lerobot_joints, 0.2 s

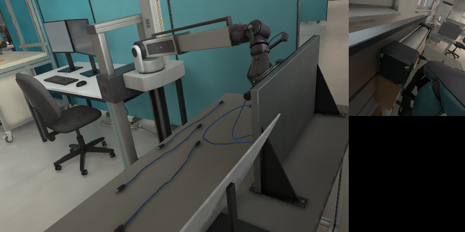R joints 7 98 316 -31 -71 83, 931 -182 214, 33 7 -94, 19 -98 0, 0, tips 17 37 104, 19 57 103, 7 32 70, -8 29 64, -17 31 57. Torso joints 633. Base. Camera 1387 -1027 592, -69 59 -42, 69 70 -15
{"j1.pos": 6.5, "j2.pos": 98.2, "j3.pos": 315.6, "j4.pos": -31.3, "j5.pos": -71.2, "j6.pos": 82.5, "grip.pos": 0, "thumb_x.pos": 17.1, "thumb_y.pos": 37.3, "thumb_z.pos": 104.3, "index_x.pos": 19.2, "index_y.pos": 56.9, "index_z.pos": 102.9, "middle_x.pos": 6.7, "middle_y.pos": 32.4, "middle_z.pos": 70.2, "ring_x.pos": -7.6, "ring_y.pos": 28.9, "ring_z.pos": 64.0, "little_x.pos": -17.2, "little_y.pos": 30.7, "little_z.pos": 57.1, "t1.pos": 632.8, "forward.pos": 0.0, "left.pos": 0.0, "turn_left.pos": 0.0}

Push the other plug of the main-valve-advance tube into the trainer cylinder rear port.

{"j1.pos": 6.4, "j2.pos": 98.1, "j3.pos": 323.7, "j4.pos": -31.3, "j5.pos": -71.2, "j6.pos": 82.6, "grip.pos": 0, "thumb_x.pos": 21.5, "thumb_y.pos": 59.7, "thumb_z.pos": 85.2, "index_x.pos": 24.3, "index_y.pos": 37.7, "index_z.pos": 87.7, "middle_x.pos": 6.7, "middle_y.pos": 32.3, "middle_z.pos": 70.7, "ring_x.pos": -7.8, "ring_y.pos": 28.6, "ring_z.pos": 62.8, "little_x.pos": -16.2, "little_y.pos": 31.0, "little_z.pos": 58.1, "t1.pos": 632.8, "forward.pos": 0.1, "left.pos": 0.1, "turn_left.pos": 0.0}
